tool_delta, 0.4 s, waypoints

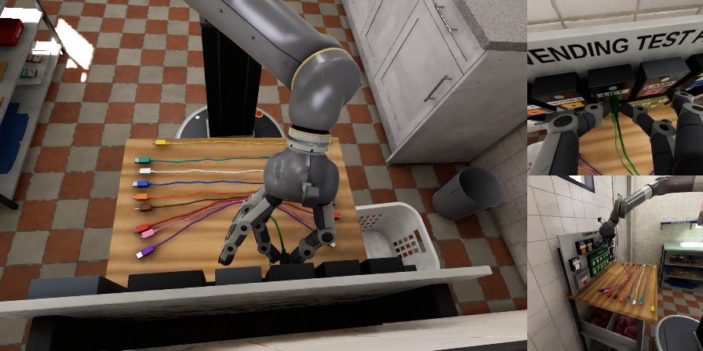R 92 488 122, -6 73 -68, -99 4 13, 14, tips 0 -19 175, 30 95 176, 0 18 177, -30 95 176. Camera 1565, 10 88 47, 99 -11 0

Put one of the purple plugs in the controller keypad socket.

R489499442500500500507t500495500i500515492m500504500r500515492
